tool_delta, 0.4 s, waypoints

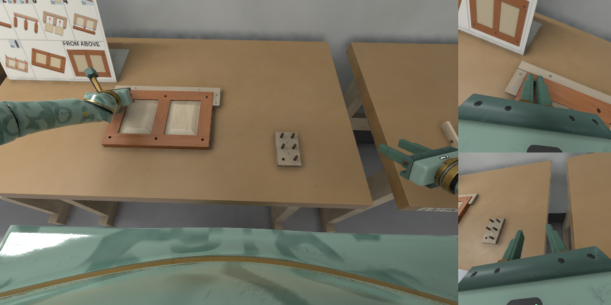R 405 463 261, -20 58 79, 97 1 24, 46. L -377 570 544, -14 56 82, 99 0 17, 7. Base. Camera 1470, 0 88 47, 100 0 0

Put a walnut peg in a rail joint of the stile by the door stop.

R501500501500500500500 L503499499500498500494 B500500500
